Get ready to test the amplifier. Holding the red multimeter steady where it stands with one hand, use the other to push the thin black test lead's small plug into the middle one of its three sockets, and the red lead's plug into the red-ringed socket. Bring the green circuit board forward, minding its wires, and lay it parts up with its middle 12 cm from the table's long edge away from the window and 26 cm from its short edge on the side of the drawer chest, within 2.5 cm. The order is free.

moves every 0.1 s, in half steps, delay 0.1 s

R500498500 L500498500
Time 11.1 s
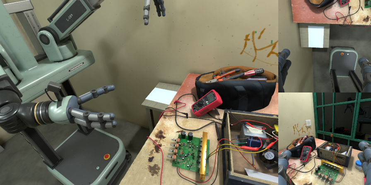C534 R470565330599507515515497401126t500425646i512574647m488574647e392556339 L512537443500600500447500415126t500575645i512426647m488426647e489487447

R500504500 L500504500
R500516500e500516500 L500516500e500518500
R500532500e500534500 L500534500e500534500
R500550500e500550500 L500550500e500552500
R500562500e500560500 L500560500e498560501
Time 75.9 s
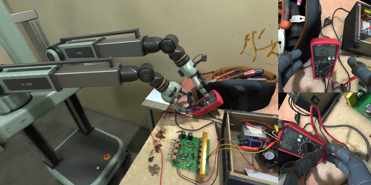C534 R535621379565575491430556455001t500490645i512508646m488510647e470574386 L553607388553582478480486403088t500553645i512448647m488448647e498558412

hold
hold
R500498500 L503502498
R501500502 L507508496
R504502502 L515518494498502501500
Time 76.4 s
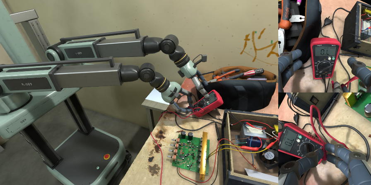C534 R535621379565576491429555456001t500490645i512508646m488510647e471573386 L553607388553582478480486403088t500553645i512448647m488448647e498558412

R506506503 L518526492
R508508502 L523534492
R511510503 L524538489
R511508503 L524536489
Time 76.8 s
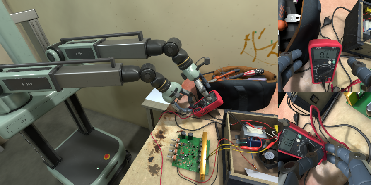C534 R536622379565576491429555456001t500490645i512508646m488510647e472574387 L556611387552582477479485403088t500553645i512448647m488448647e501562412

R509508504 L522530490
L517524493i500499499
R503502501 L510516494
L505508497
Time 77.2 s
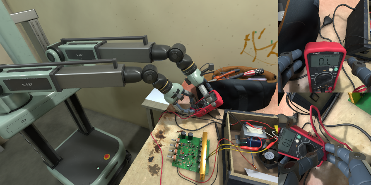C534 R538624380565576491429555456001t500490645i512508646m488510647e473576387 L560617385552582477479486403088t500553645i512449647m488448647e505566410

hold
R500498500
Li500499500
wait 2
Lt500495500i500506500m500504500
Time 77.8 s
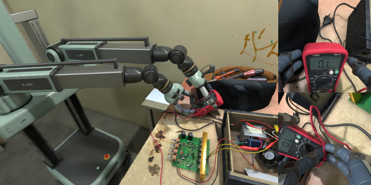C534 R538624380565576491429555456001t500490645i512508646m488510647e474576387 L561618385553582477479486403088t500553645i512448646m488448647e506567409

hold
Li500506500m500504500
Lt500497500i500506500m500504500
Li500501500m500505500
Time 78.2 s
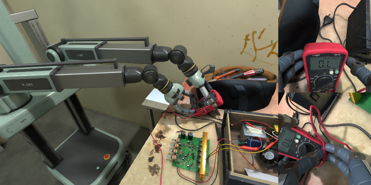C534 R538624380565576491429555456001t500490645i512508646m488510647e474576387 L561618385553582477479486403078t500548645i512454646m488452647e506567409

Lt500503500
Lm500505500
Lm500505500
hold
Lt500493500i500505500
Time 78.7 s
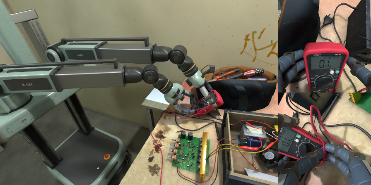C534 R538624380565576491429555456001t500490645i512508646m488510647e474576387 L561618385553582477479486403078t500551645i512455646m488457647e506567410

Lt500481499i500513500m500511499
Lt500471496i500520498m500519497
Lt500470495i500522497m500522496
Lt500471495i500523497
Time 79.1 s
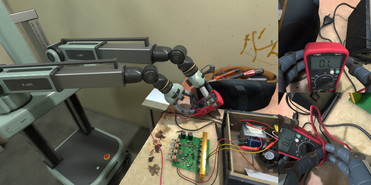C534 R538624380565576491429555456001t500490645i512508646m488510647e474576387 L561618385553582477479486403071t500546645i512457646m488458647e506567409

Lt500471495m500523497
Lm500523496
Li500524496
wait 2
R500498500
R502500496
R507502496498500501500
R507506496
R508506498
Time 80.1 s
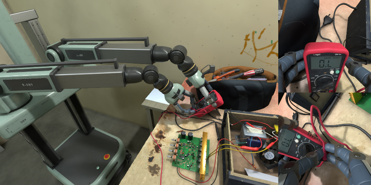C534 R539624380565576491429555456001t500490645i512508646m488510647e474576387 L561618385553582477479486403070t500545645i512457646m488459647e506567409

R506506499
R506504499
R506506499
R506506499
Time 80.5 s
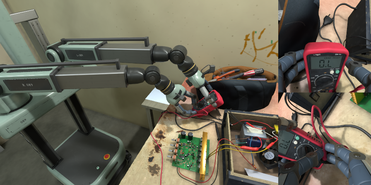C534 R540626379564576490429554455001t500490645i512508646m488510647e476577387 L561618385553582477479486403070t500545645i512457646m488459647e506567409

R506506499
R506508499
R506508499
R506508499
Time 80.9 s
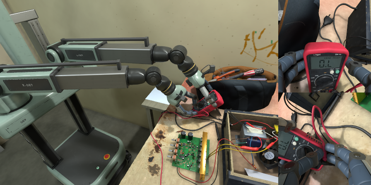C534 R541627379564576490429554455001t500490645i512508646m488510647e477578387 L561618385553582477480486403070t500545645i512457646m488459647e506567409

R507508501
R507510501
R509512500
R500500500 L500500500500500500500
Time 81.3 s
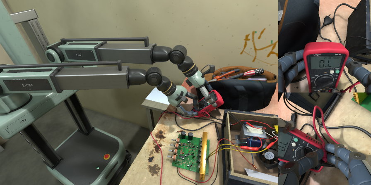C534 R541627379564576490429554455001t500491645i512508646m488510646e477578387 L561618385553582477480486403070t500545645i512457646m488459647e506567409

hold
hold
hold
hold
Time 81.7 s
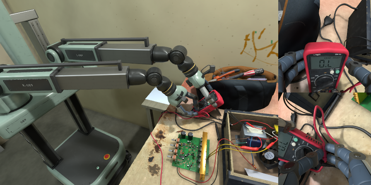C534 R541627379564576490429554455001t500491645i512508647m488509646e477578387 L561618385553582478480486403070t500545645i512457646m488459647e506568409

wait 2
R499500503t500520489i500483492m500483492
Rt500509495i500493496m500493496
R498498501t500497500i500503499m500502499
Rt500494501i500506500m500505500
Rt500493501i500507500m500505500
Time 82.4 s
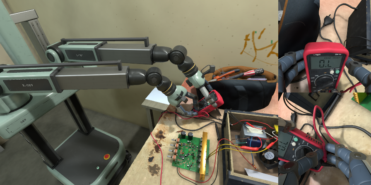C534 R541627379564576490429554455003t500490644i512509646m488511646e477578387 L561618385553582477480486403070t500545645i512457646m488459647e506568409

Rt500494501m500505501
Rt500497500i500502500m500502500
Rt500500501
Rt500501500
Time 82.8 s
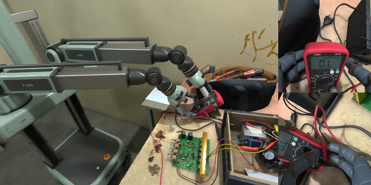C534 R541627379564576490429554455016t500483645i512516646m488516647e477578387 L561618385553582477480486403070t500545645i512457646m488459647e506568409

hold
R498496501
R494494501
R488488502
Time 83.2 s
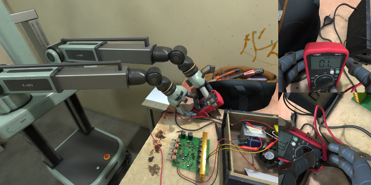C534 R541627379564576490429554455015t500484646i512515646m488515646e477578387 L561618385553582477480486403070t500545645i512457646m488459647e506568409

R480480502
R474484503
R471498505
R473510506
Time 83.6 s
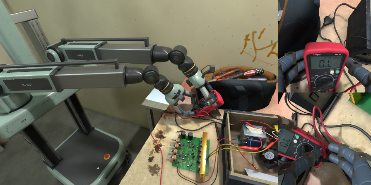C534 R538625379564576490429554455015t500484646i512515646m488515646e474577387 L561618385553582477480486403070t500545645i512457646m488459647e506568409

R481514506
R490512503
R498510501
R504508500
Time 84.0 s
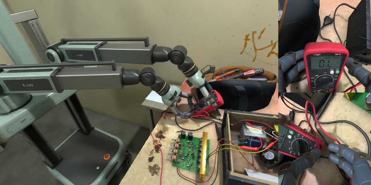C534 R535627380564576490429555455014t500484646i512515646m488515646e471578388 L561618385553582477480486403070t500545645i512457646m488459647e506568409

R507510501
R509514500 L500498500
R511516499501500502500
R512518498
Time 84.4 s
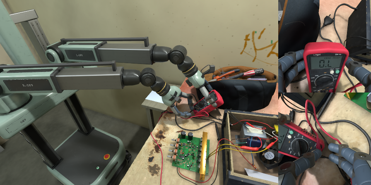C534 R536628381565575490430555455012t500486644i512515646m488515646e471579388 L561618385553582477480486403070t500545645i512457646m488459647e506568409

R514520497t500497502
Rt500497502
R510516497
Rt500497502
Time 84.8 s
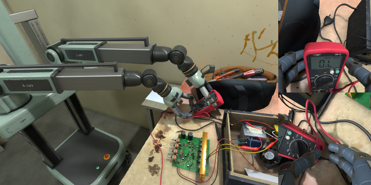C534 R537629380565575491430555455013t500485645i512515646m488515646e472580388 L561618385553582477480486403070t500545645i512457646m488459647e506568409

hold
hold
R501506497
R495500498
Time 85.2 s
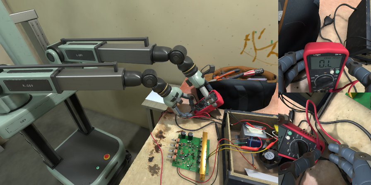C534 R537629380565575491430555455013t500485645i512515646m488515646e473580388 L561618385553582478480486403070t500545645i512457646m488459647e506568409

R491494500t500497502
R489490501
R492488502t500499501
Rt500501499
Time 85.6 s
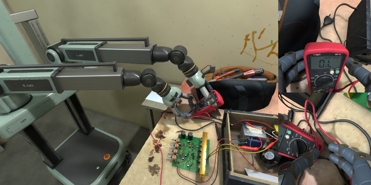C534 R536628380564576491429555455017t500482647i512515646m488515646e472579388 L561618385553582477480486403070t500545645i512457646m488459647e506568409

Rt500502498
hold
Rt500501499
hold
R495496498
R488492495
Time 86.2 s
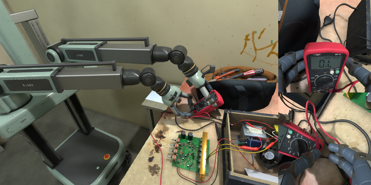C534 R535627381564576491429554455015t500484645i512515646m488515646e471578388 L561618385553582477480486403070t500545645i512457646m488459647e506567409

R475482489
R460472479
R444464463500502500500 Lt500474496i500521497m500520497
R428462442500508500500 Lt500486499i500509499m500508499
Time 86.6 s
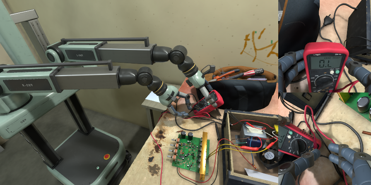C534 R531625378564576491429554455015t500484645i512515646m488515646e468577387 L561618385553582477480486403070t500545645i512457646m488459647e506567409

R415460424500512500500 Lt500501500i500496500m500495500
R405462409500514500500 Lt500507500i500492500m500491500
R398462401500516500500 L497494502t500507500i500492500m500490500
R396462398500516500500 L491486505t500507500i500492500
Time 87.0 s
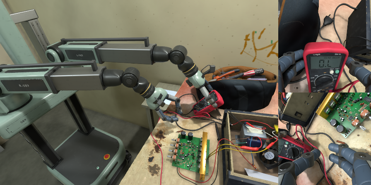C534 R517619366564576487426555460015t500484645i512515646m488515646e456572379 L561618385553582477480486403078t500549645i512454647m488453647e506567409

R398460397500518500500 L482472505t500503500i500493500m500497500
R398462397500518500500 L470454508t500500501i500494500
R400462400500516500500 L461444499505510497500t500499500
R404464403500516500500 L455442482515528494500m500501500
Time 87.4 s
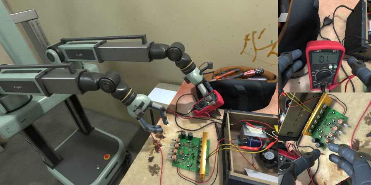C534 R500613349562576481423555467015t500484645i512515646m488515646e440567369 L558613386553582477480486403088t500553646i512448647m488448647e504565410

R414468413498514501500 L454452455525548491500t500487500i500510500m500512500
R428474426498512501500 L456466431533564486500t500488500
R445478444498510501500 L461480414537574484500i500511500m500512500
R462486462 L462488409539578480500i500511500m500512500
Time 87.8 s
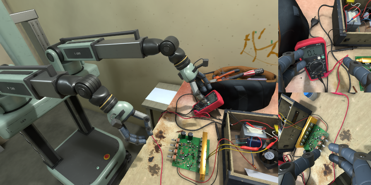C534 R487608335561576476421555473015t500484645i512515646m488515646e427562360 L550606378551582475454501411069t500543646i512455647m488458647e498558407

R476490477500504500500 L463498406539580480500t500498500i500512500m500512500
L463506406538580478500t500497500i500512500m500512500
L463514406538580478500t500489500i500512500m500505500
L462520404536580478500t500488500i500505500m500505500
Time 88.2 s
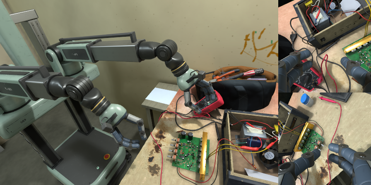C534 R483606331560576475420555475015t500484645i512515646m488515646e423561357 L544606363548582470422525443053t500539646i512467647m488470647e494557396

L463526406536578478500t500488500i500506500m500504500
L465532410533576477500t500495500i500504500
L468534419529568479500t500497499i500504499m500503499
L473532432524558482500t500493498i500508498m500507498
